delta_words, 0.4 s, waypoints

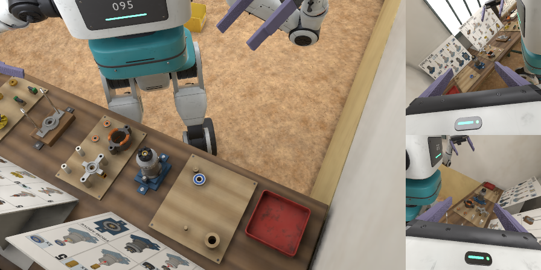R -476 564 475, 93 36 -7, -3 -11 -99, 128. L 47 503 569, -71 43 -56, -43 37 82, 128. Camera 788, -5 85 53, 100 6 0

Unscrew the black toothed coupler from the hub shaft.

R right 0 L left 34 down 19 near 29 tipnear 6 cw 9 tipright 17 close 40
